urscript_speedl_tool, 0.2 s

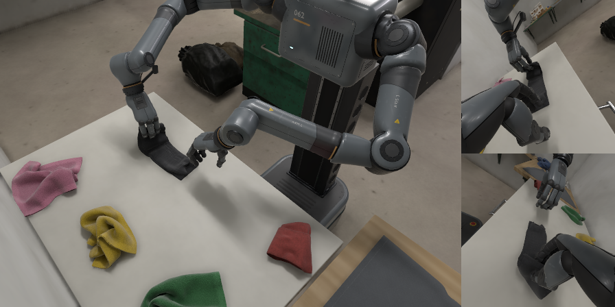R -264 767 806, -5 99 11, 47 12 -87, 7, tips 17 37 123, 25 60 124, 6 61 124, -13 55 121. L -62 751 656, -1 100 0, 88 1 -48, 43, tips 17 -17 124, 26 -76 125, 6 -77 125, -15 -77 121. Base. Camera 953, 0 74 67, 100 0 0

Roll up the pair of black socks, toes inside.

speedl(in_tool([0.001, 0.044, -0.021, 0.56, -0.05, -0.26]), a=5) # right
rq_move(255) # right
set_thumb([0.000, 0.000, 0.000]) # right
set_index([0.000, 0.000, 0.000]) # right
set_middle([0.000, 0.000, 0.000]) # right
set_ring([0.000, 0.000, 0.000]) # right
speedl(in_tool([0.000, 0.000, 0.000, 0.00, 0.00, 0.00]), a=5) # left
rq_move(141) # left
set_thumb([0.000, 0.000, 0.000]) # left
set_index([0.000, 0.000, 0.000]) # left
set_middle([0.000, 0.000, 0.000]) # left
set_ring([0.000, 0.000, 0.000]) # left
set_base([0.000, 0.000, 0.00])
